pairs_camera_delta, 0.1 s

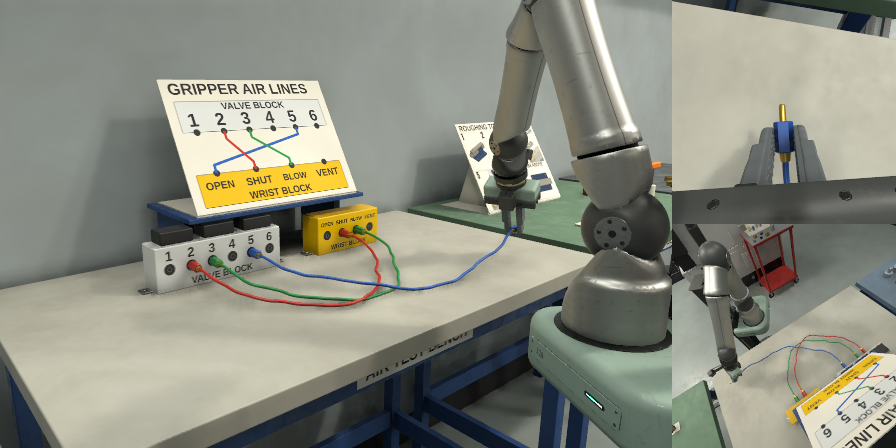R 408 6 1281, 23 79 56, 83 14 -54, 17. Base. Camera 1262, 0 -97 -24

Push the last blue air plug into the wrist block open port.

position x=-9 y=-3 z=-3 rotation rx=-0.5 ry=-1.5 rz=-0.3 grip=-17
